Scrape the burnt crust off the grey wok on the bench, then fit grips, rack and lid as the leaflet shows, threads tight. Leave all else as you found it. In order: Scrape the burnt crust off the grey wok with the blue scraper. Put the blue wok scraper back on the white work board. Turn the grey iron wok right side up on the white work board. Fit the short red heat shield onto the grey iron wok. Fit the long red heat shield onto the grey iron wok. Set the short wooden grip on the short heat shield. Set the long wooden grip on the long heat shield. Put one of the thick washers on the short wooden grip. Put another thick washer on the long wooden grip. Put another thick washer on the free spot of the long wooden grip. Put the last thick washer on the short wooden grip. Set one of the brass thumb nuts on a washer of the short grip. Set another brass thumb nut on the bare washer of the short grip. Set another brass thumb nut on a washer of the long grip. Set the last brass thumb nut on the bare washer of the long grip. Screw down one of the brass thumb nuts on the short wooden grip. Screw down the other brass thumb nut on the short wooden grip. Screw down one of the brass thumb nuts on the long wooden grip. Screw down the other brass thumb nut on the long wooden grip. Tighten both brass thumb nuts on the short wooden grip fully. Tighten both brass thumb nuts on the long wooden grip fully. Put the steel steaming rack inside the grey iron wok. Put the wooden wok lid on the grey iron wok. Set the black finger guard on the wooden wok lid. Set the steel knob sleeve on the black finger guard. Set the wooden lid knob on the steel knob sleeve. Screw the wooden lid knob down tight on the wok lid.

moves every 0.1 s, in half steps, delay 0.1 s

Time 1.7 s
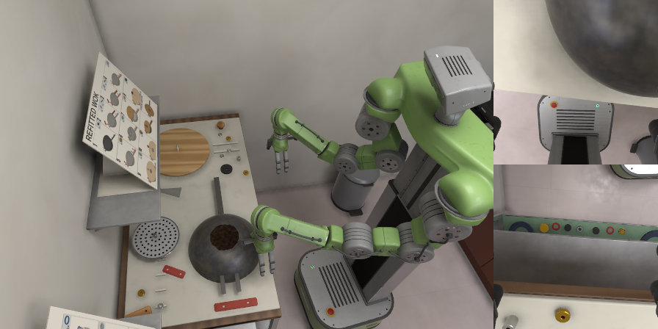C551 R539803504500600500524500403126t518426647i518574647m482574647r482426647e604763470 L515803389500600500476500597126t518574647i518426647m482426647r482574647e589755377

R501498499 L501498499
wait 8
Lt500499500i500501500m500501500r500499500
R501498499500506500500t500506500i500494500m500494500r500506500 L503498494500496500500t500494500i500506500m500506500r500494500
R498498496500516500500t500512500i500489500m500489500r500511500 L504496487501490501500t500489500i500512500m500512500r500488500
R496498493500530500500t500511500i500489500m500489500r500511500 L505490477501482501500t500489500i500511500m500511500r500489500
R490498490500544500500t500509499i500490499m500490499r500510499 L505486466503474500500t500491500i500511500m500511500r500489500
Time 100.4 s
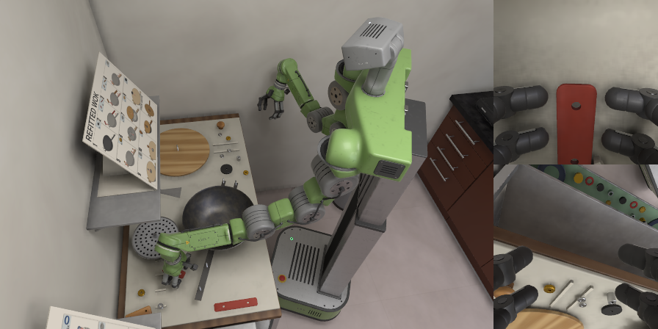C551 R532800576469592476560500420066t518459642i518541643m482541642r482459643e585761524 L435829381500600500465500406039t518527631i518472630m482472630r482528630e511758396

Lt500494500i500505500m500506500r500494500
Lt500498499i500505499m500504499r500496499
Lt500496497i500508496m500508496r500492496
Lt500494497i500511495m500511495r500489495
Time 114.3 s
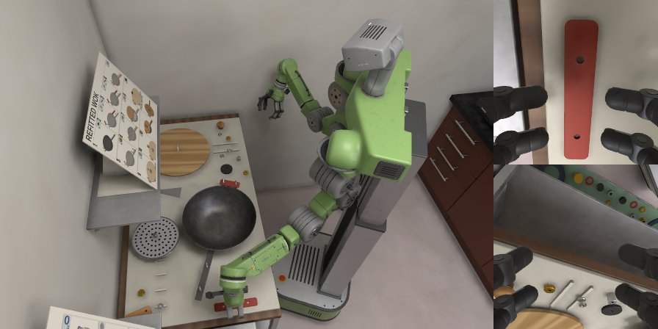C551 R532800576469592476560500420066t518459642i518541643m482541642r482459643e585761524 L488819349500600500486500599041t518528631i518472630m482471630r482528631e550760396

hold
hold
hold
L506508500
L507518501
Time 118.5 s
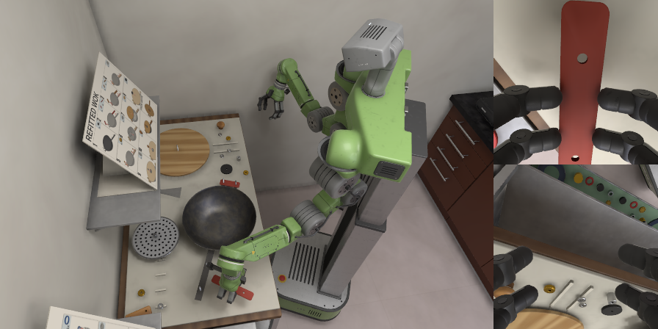C551 R532800576469592476560500420066t518459642i518541643m482541642r482459643e585761524 L487807361500600499551501586024t518523630i518482630m482481630r482521631e553757400

L485460527500556500500
L475468526501556501500
L464480524503556500500
L454494523501554499500
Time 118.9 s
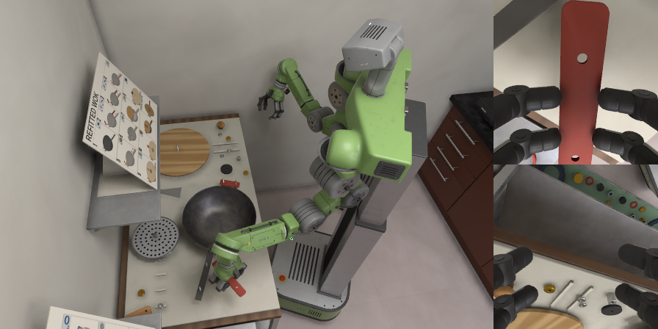C551 R532800576469592476560500420066t518459642i518541643m482541642r482459643e585761524 L482801366499600500580500560024t518523630i518482630m482481630r482521631e550754399

L447502521500554500500
L443504523500554500500
L443504523501554501500
L444504522501556501500
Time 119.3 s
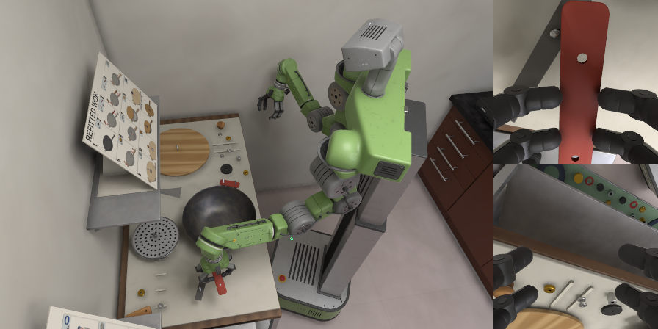C551 R532800576469592476560500420066t518459642i518541643m482541642r482459643e585761524 L472801370501600500596499530024t518523630i518482630m482481630r482521631e543755398

L445506520500554503500
L447506521499552501500
L455506518500544500500
L466506512500534500500
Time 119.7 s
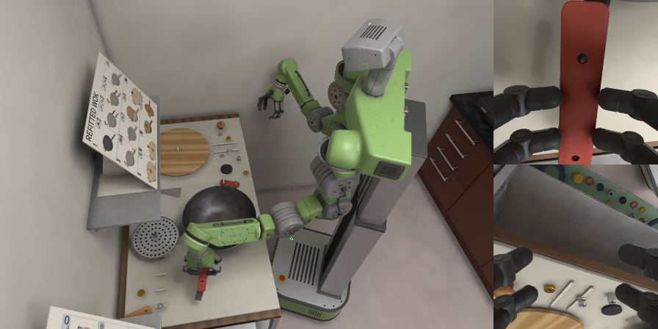C551 R532800576469592476560500420066t518459642i518541643m482541642r482459643e585761524 L460803375500600500600500492024t518523630i518482630m482481630r482521631e533756397

L479506508500520503500
L492504503500510503500i500511495r500484492
L499502501
L503500500
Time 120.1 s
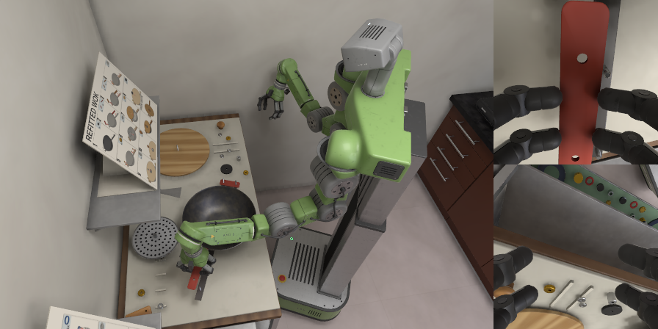C551 R532800576469592476560500420066t518459642i518541643m482541642r482459643e585761524 L456804376500600500598500479024t518523630i518482630m482481630r482521631e529756397

hold
hold
hold
L505500494
L510500490
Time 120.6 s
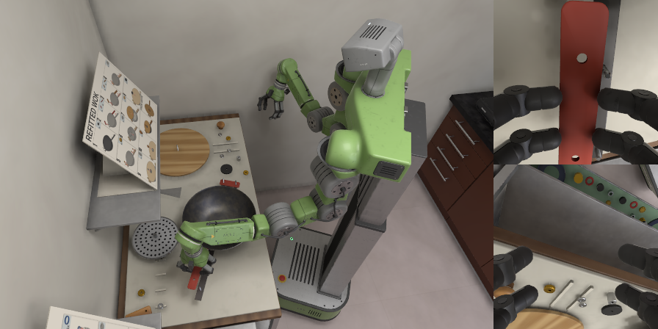C551 R532800576469592476560500420066t518459642i518541643m482541642r482459643e585761524 L456804376500600500598500479024t518522630i518482630m482481630r482521631e529756397

L516502482500498500500
L521504478
L522508477500496500500
L518508481
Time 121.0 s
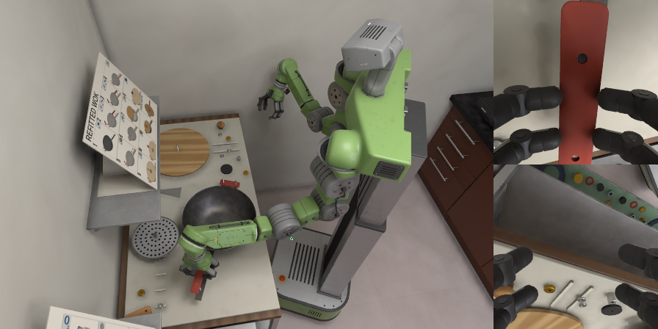C551 R532800576469592476560500420066t518459642i518541643m482541642r482459643e585761524 L459805373500600500598500480024t518522630i518482630m482481630r482521631e531757396

L512506490
L507504496
hold
hold
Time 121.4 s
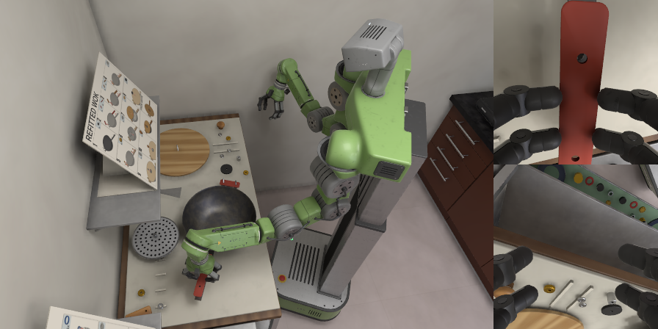C551 R532800576469592476560500420066t518459642i518541643m482541642r482459643e585761524 L461807371500600500598500481024t518522630i518482630m482481630r482521631e533758396

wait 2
L500500500
L500502500
L500504500
L500504500
L501506499
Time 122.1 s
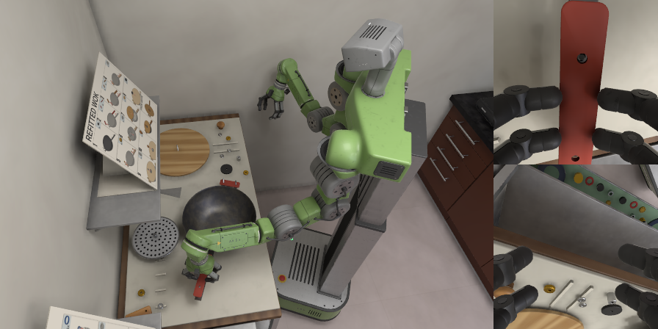C551 R532800576469592476560500420066t518459642i518541643m482541642r482459643e585761524 L461807371500600500598500481024t518522630i518482630m482481630r482521631e533758396

L503510500
L503516500
L503518500
L501520499
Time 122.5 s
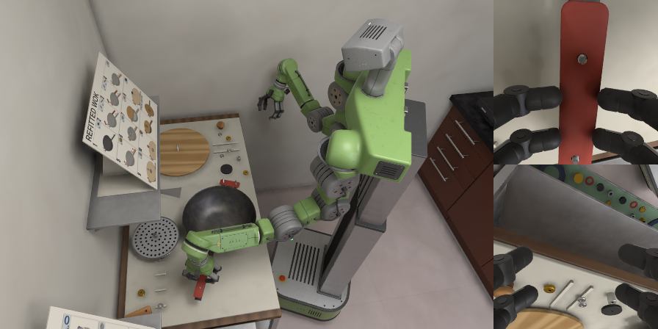C551 R532800576469592476560500420066t518459642i518541643m482541642r482459643e585761524 L461811371500600500598500481024t518522630i518482630m482481630r482521631e533760396

L501520499m500511495r500484491
L503520500
L503516500
L503512500
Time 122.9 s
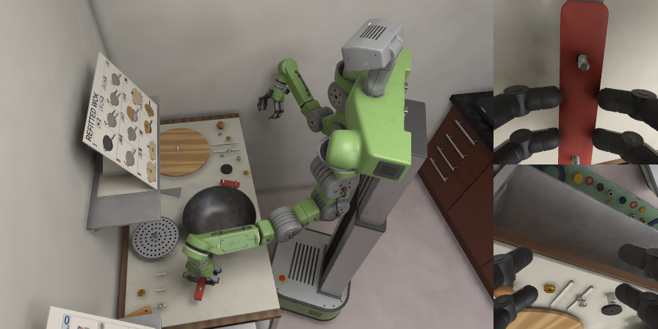C551 R532800576469592476560500420066t518459642i518541643m482541642r482459643e585761524 L461814371500600500598500481024t518522630i518482630m482481630r482521631e533761396

hold
hold
hold
Lt500497499i500506497m500506497r500492496
Lt500501500i500501500m500501500r500499500
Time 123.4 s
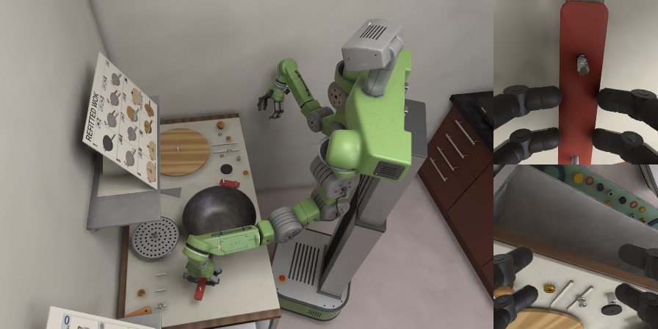C551 R532800576469592476560500420066t518459642i518541643m482541642r482459643e585761524 L461815371500600500598500481024t518522629i518482630m482481631r482521631e533762396

Li500499500m500499500r500501500
Lt500502500i500498500m500498500r500502500
Lt500503500i500497500m500497500r500503500
Lt500506500i500491500m500492500r500506500
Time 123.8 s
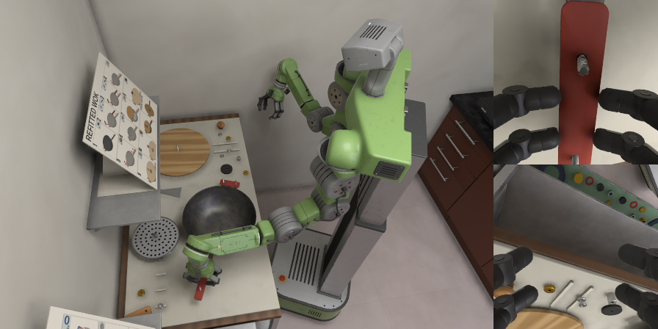C551 R532800576469592476560500420066t518459642i518541643m482541642r482459643e585761524 L461815371500600500598500481028t518524629i518480631m482479631r482523631e533762396

Lt500506501i500490500m500491500r500507500
Lt500504501
Lt500501501
hold
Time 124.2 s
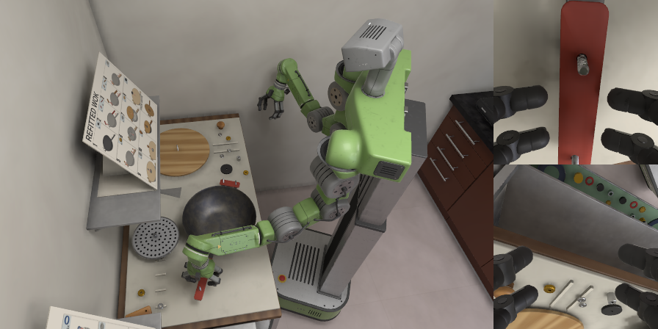C551 R532800576469592476560500420066t518459642i518541643m482541642r482459643e585761524 L461815371500600500598500481043t518530630i518471631m482471631r482529631e533762396

hold
L500496500
L500488500
L501476499
L503464500
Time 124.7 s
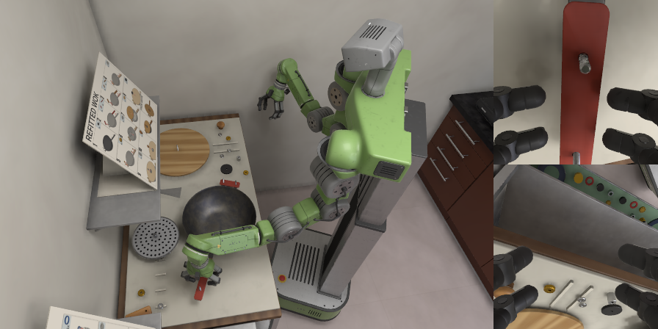C551 R532800576469592476560500420066t518459642i518541643m482541642r482459643e585761524 L460814371500600500598500481043t518530631i518471631m482471631r482530631e533761396

L503452500
L503452500
L501464499
L501480499
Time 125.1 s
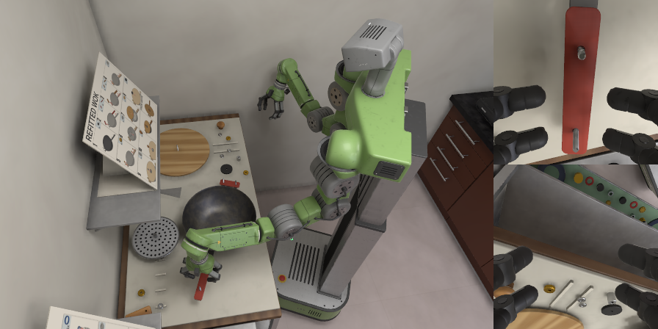C551 R532800576469592476560500420066t518459642i518541643m482541642r482459643e585761524 L461805371500600500598500481043t518530631i518471631m482471631r482530631e533757396

hold
hold
hold
Lt500502502i500498502m500498502r500502502
L503498500t500510510i500489510m500489510r500511510
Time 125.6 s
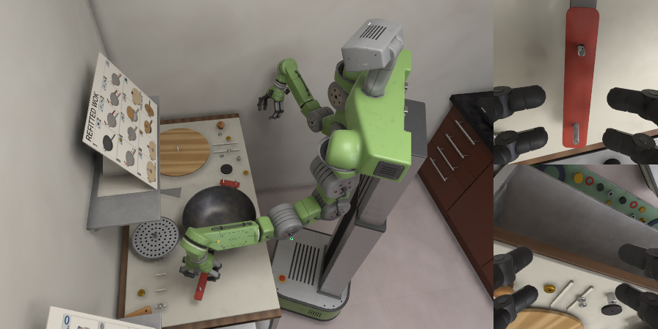C551 R532800576469592476560500420066t518459642i518541643m482541642r482459643e585761524 L461804371500600500598500481044t518530631i518470631m482470631r482530631e532756395

Lt500525516i500473516m500473516r500527516
Lt500534513i500467513m500467513r500532513
Lt501530505i500473506m500473506r500527506
Lt501518499i500482500m500482500r500518500
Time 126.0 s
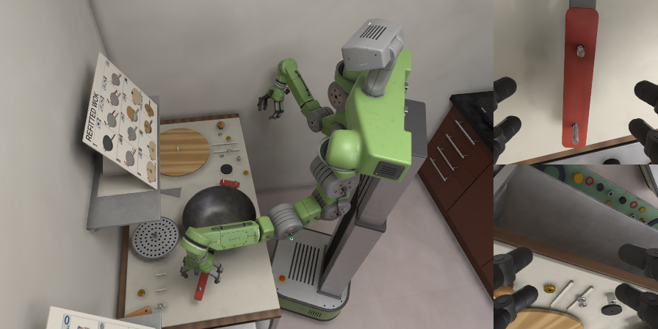C551 R532800576469592476560500420066t518459642i518541643m482541642r482459643e585761524 L461804371500600500598500481107t518561648i518439647m482439647r482561648e532756396

Lt500508499
hold
hold
L499498499500502500500t500490500i500506500m500506500r500495500
L491496497499504501500t500488500i500512500m500512500r500489500
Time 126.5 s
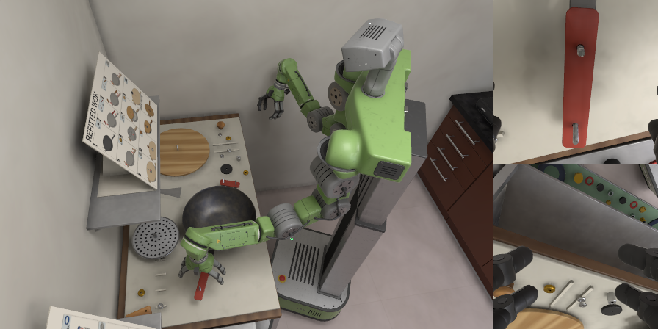C551 R532800576469592476560500420066t518459642i518541643m482541642r482459643e585761524 L461804371500600500598500481126t518573647i518426646m482426647r482573647e532756395

L484492496497510503500t500490499i500512500m500511500r500489500
L477492495496514504500t500493499i500511499m500511499r500490499
L470488491495516506500t500494500i500511500m500511500r500489500
L464486491493520504500t500495500i500512500m500511500r500489500
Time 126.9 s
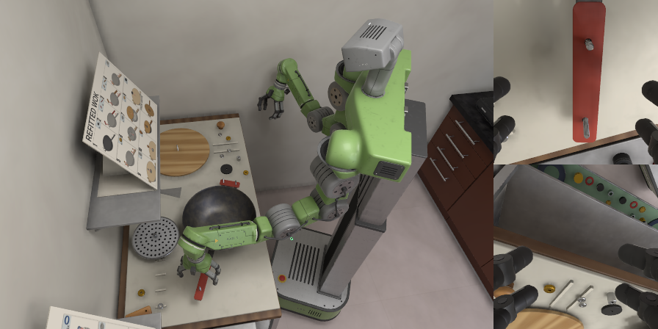C551 R532800576469592476560500420066t518459642i518541643m482541642r482459643e585761524 L457803370498600498597501475104t518560647i518441647m482440647r482561647e530756395

L463486493492522506500t500495500i500513500m500512500r500488500
L463486493492522506500t500494500i500512500m500511500r500489500
L464486491493520507500t500492500i500512500m500512500r500489500
L463484490493520507500t500491500i500512500m500512500r500488500
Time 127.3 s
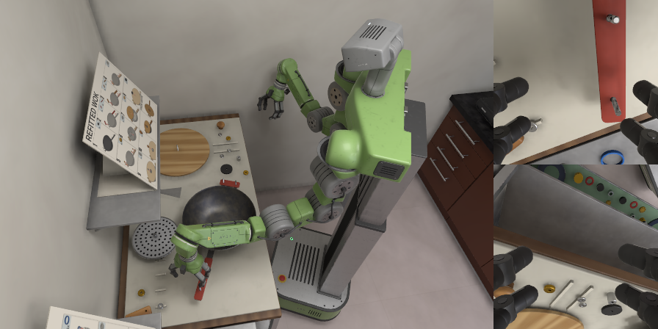C551 R532800576469592476560500420066t518459642i518541643m482541642r482459643e585761524 L450800368494600494592503461081t518553647i518456646m482454647r482546647e525755394

L463486490493520507500t500491500i500512500m500512500r500488500
L462486491493522507500t500491500i500505500m500505500r500490500
L463486493493522507500t500491500i500504500m500505500r500495500
L463486493493522507500t500488500r500497500
